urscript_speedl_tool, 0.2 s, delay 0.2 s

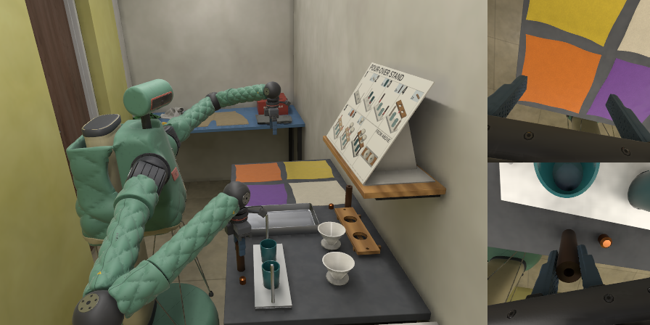R -53 722 998, -1 100 0, 40 1 -92, 25. L 128 551 1813, 0 100 0, 6 0 -100, 110. Base. Camera 1626, -2 38 93, 100 6 0

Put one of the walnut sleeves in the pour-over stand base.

speedl(in_tool([0.009, 0.027, -0.162, 0.00, 0.00, 0.00]), a=5) # right
rq_move(212) # right
speedl(in_tool([0.000, 0.002, -0.001, 0.00, 0.00, 0.00]), a=5) # left
rq_move(0) # left
set_base([0.000, 0.000, 0.00])
